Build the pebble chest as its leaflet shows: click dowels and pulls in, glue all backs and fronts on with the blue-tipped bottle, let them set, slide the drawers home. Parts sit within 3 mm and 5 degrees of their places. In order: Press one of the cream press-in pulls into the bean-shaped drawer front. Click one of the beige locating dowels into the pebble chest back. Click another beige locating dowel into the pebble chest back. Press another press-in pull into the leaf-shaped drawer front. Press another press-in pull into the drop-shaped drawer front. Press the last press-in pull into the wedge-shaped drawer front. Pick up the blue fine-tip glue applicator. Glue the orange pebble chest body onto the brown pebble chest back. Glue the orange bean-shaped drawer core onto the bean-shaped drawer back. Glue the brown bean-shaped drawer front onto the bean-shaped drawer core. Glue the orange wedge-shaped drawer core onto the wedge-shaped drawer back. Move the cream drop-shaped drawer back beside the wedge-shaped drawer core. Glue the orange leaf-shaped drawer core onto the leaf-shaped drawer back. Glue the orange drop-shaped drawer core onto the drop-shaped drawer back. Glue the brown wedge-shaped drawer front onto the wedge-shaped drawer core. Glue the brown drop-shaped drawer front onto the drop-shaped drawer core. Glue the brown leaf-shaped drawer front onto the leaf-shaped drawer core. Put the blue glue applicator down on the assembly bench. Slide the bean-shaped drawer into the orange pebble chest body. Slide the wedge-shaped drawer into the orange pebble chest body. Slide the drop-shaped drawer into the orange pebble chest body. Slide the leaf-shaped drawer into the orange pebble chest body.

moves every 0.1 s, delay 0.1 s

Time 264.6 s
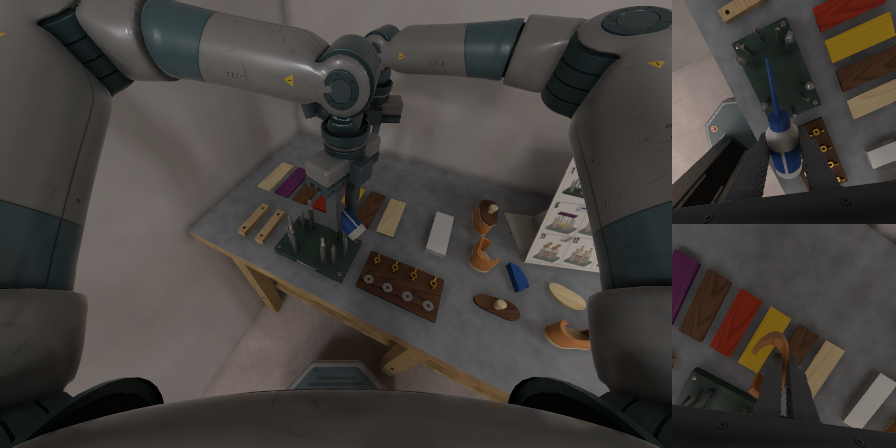C553 R519604389500600501600500497006e584527334 L500596325500600500569500573037e416521336 E500552

R488481479499482500500
R493489488499489500500
R496494494
hold
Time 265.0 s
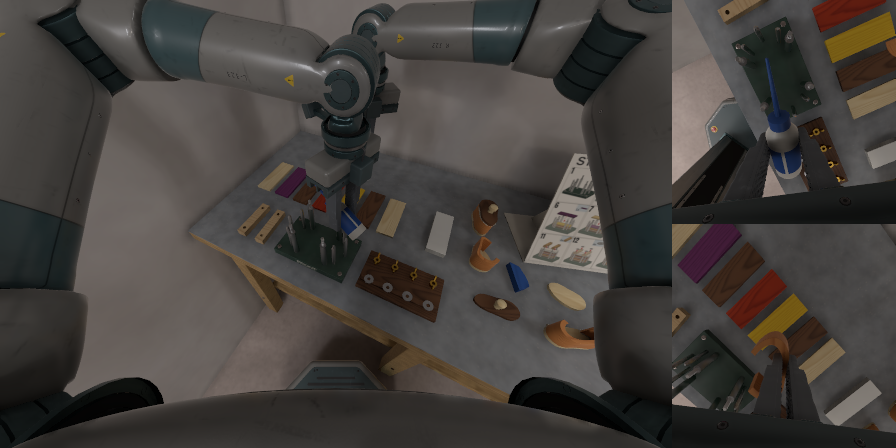C553 R515596381500600501598500521006e584523332 L500596325500600500569500573037e416521336 E500552

hold
hold
B500499499
B499495492
